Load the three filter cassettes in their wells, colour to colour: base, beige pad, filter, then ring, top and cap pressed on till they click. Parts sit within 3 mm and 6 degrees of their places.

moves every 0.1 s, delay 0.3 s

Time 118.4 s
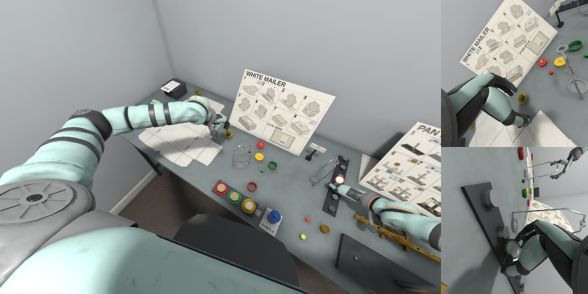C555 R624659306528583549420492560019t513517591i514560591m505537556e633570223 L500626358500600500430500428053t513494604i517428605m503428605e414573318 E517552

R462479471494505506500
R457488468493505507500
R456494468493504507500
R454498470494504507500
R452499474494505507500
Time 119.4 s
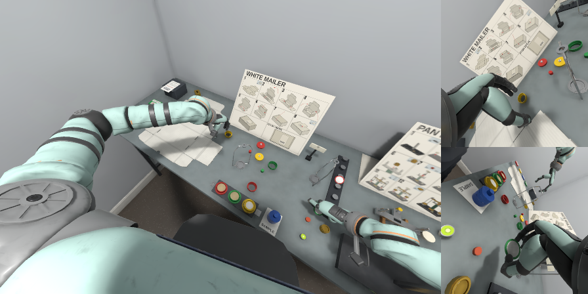C555 R584644280513596524434491575019t513517591i514560591m505537556e631570199 L500626358500600500430500428053t513494604i517428605m503428605e414573318 E517552

R446499505493505507500
R447499510493504507500
R448498515493504506500
R450498520494504506500
R451499523494505507500
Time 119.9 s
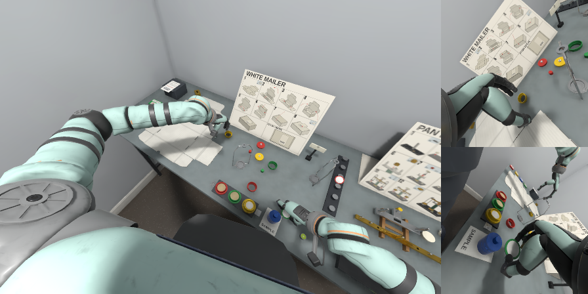C555 R554645279502599511443492582019t513517591i514560591m505537556e621594203 L500626358500600500430500428053t513494604i517428605m503428605e414573318 E517552

R452500524493505507500
R455502525494504506500
R460507523495504506500
R467511519495504506500
R480514512497503504500
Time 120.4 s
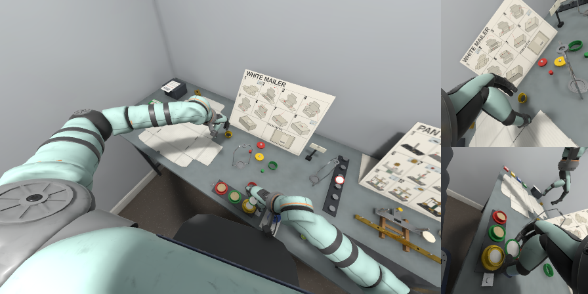C555 R527645291490600498451497587019t513517591i514560591m505537556e600615222 L500626358500600500430500428053t513494604i517428605m503428605e414573318 E517552

R491514506498502503500
R497509501
hold
hold
hold
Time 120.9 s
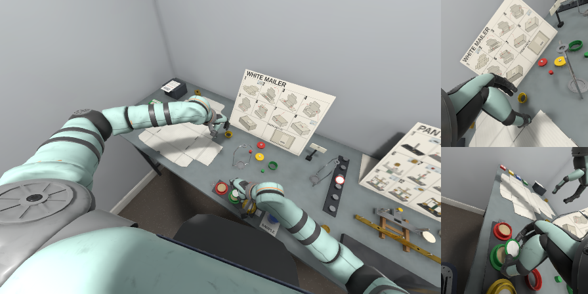C555 R514652298482598491456500590019t513517591i514560591m505537556e586620232 L501626358500600500430500428053t513494604i517428605m503428605e415573318 E517552

hold
hold
R502499499
hold
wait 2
R499504498
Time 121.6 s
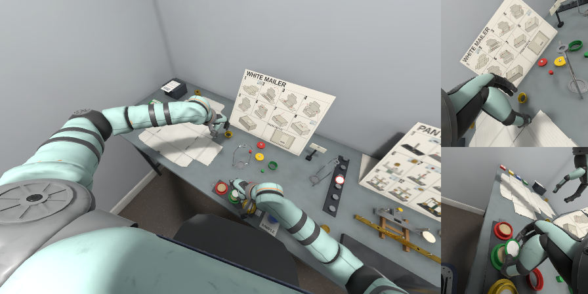C555 R514652298482598491456500590019t513517591i514560591m505537556e586620232 L501626358500600500430500428053t513494604i517428605m503428605e415573318 E517552

R497509497
R498509497
R500508498
R501506499
R501503499
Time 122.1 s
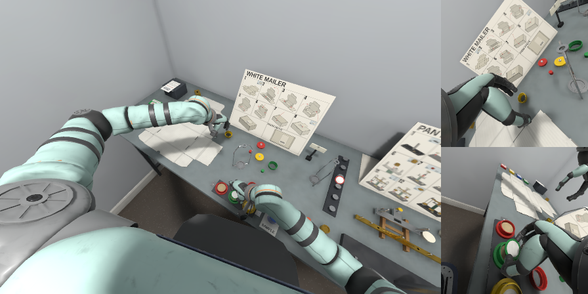C555 R514655298482598491456500590019t513517591i514560591m505537556e586620231 L500626358500600500430500428053t513494604i517428605m503428605e414573318 E517552

R502501500
R503500501t500502499i500497500m500500499
Rt500501500i500499500m500500499
Rt500499500i500501500m500500501
Rt500498500m500500501
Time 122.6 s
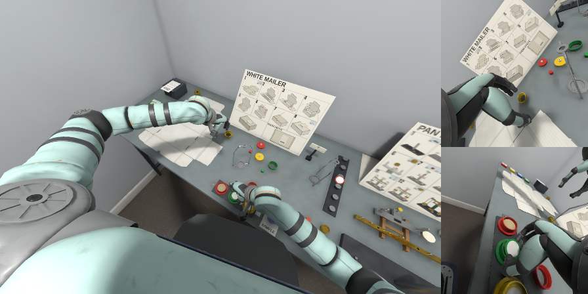C555 R514658298482598491456500590019t513517591i514560591m505537556e586621230 L500626358500600500430500428053t513494604i517428605m503428605e414573318 E517552

Rt500497500i500502500
Rt500497500i500503500
Rt498495500i499506500m500500501
Rt497494500i499506500m500500503
Rt498495500m500500504
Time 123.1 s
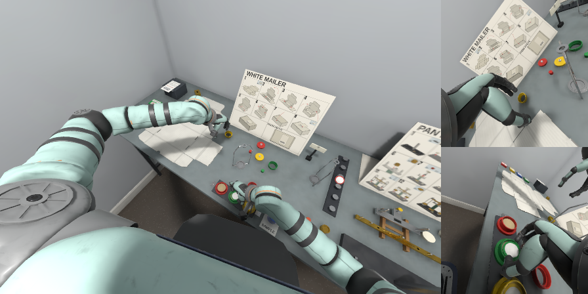C555 R515658298482598491456500590022t513514591i514562592m505537556e586620230 L501626358500600500430500428053t513494604i517428605m503428605e414573318 E517552

Rt501499500m500500504
Rm500500503
Rm500500502
hold
Rm500500501
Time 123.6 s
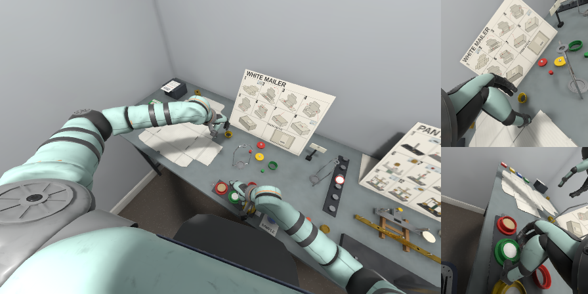C555 R515658298482598491456500590031t512509591i513568592m505537560e586620230 L500626358500600500430500428053t513494604i517428605m503428605e414573318 E517552

hold
R501497499
R503490498501500499500
R508481498502499498500
R520476497504497496500
R533477496506496494500
R543482495506495493500
R548487495506493493500
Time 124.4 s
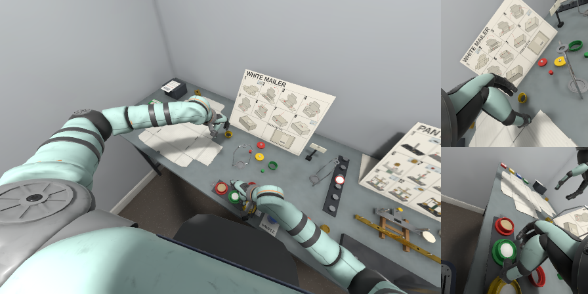C555 R516654298484598493455499589030t513510591i513568592m505537562e588620230 L501626358500600500430500428053t513494604i517428605m503428605e415573318 E517552

R551491494506493493500
R552494494506493494500
R552495494505493494500
R551497494505494494500
R551498493505494494500
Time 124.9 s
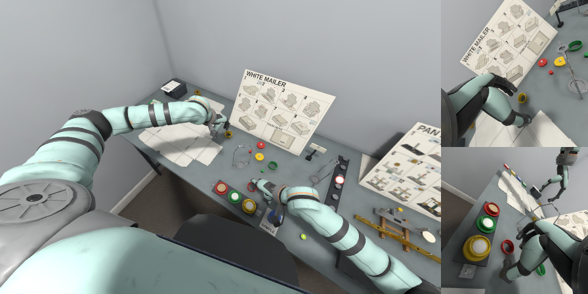C555 R540646296496600503446495584030t513510591i513568592m505537562e607609225 L500626358500600500430500428053t513494604i517428605m503428605e414573318 E517552

R552499493505493494500
R552499494505494494500
R551499494505494494500
R551499494505493494500
R551499495505493494500
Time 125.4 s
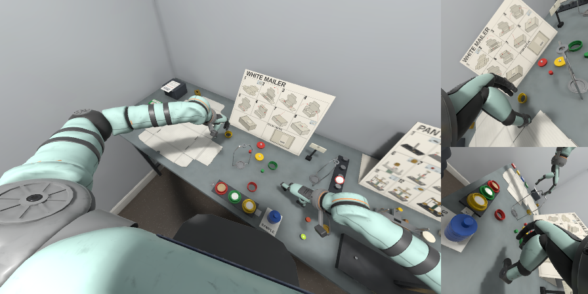C555 R569644293506599514435494575030t513510591i513568592m505537562e626589213 L500626358500600500430500428053t513494604i517428605m503428605e414573318 E517552

R550500496506493494500
R550501499506493494500
R551501508506494492500e503484506
R548501518507494491500
R540505526507493493500
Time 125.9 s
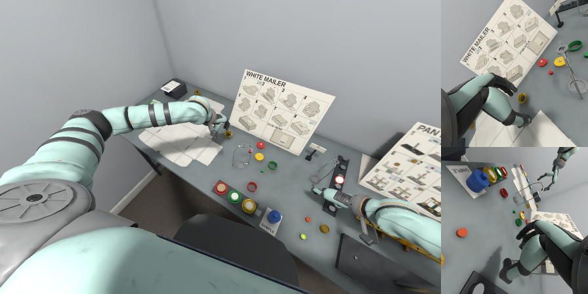C555 R598645291514596525425494566030t513510591i513568592m505537562e634565209 L500626358500600500430500428053t513494604i517428605m503428605e414573318 E517552

R534510532507493493500
R527515531506494494500
R521517527505494495500
R515516519503495496500
R509511512502497497500
